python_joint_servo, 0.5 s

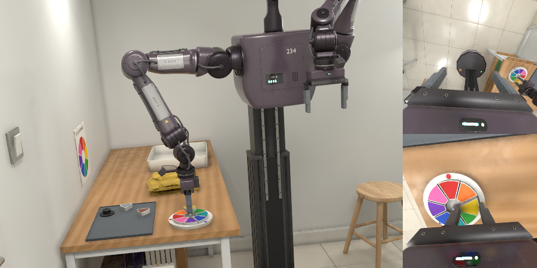R joints -9 98 -65 123 -17 -24 16, 142 -388 37, 0 1 -100, -99 11 0, 43. L joints 159 11 -136 123 -31 44 -163, 372 55 402, 0 0 -100, 0 -100 0, 110. Torso joints 832. Base. Camera 1740 -552 678, -96 14 -22, 16 98 -8
right.servo_j([-0.165, 1.702, -1.137, 2.145, -0.290, -0.419, 0.287])
right.gripper.move(0.043)
left.servo_j([2.782, 0.193, -2.375, 2.152, -0.548, 0.773, -2.839])
left.gripper.move(0.110)
torso.move(0.832)
base.move(0.000, 0.000, 0.000)

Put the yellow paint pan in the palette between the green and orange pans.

right.servo_j([-0.171, 1.676, -1.141, 2.123, -0.281, -0.425, 0.272])
right.gripper.move(0.041)
